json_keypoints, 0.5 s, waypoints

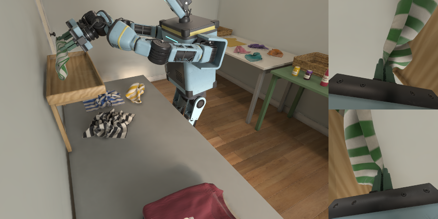R 739 -112 1326, 91 1 -42, 42 1 91, 3. L 738 108 1328, 90 0 -43, -43 0 -90, 3. Base. Camera 715 1145 1611, -36 -75 -56, -90 44 0
{"right": {"points": [630.2, -113.0, 1376.6, 734.2, -112.3, 1315.7, 743.7, -112.0, 1336.3]}, "left": {"points": [629.2, 108.1, 1379.5, 732.9, 107.5, 1317.9, 742.7, 107.6, 1338.7]}, "base": [0.0, 0.0, 0.000]}

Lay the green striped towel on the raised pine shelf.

{"right": {"points": [681.1, -112.4, 1341.7, 790.1, -111.8, 1290.5, 797.0, -111.5, 1309.3]}, "left": {"points": [680.4, 108.3, 1345.3, 789.0, 107.3, 1293.0, 796.4, 107.4, 1312.6]}, "base": [0.1, 0.0, 0.000]}
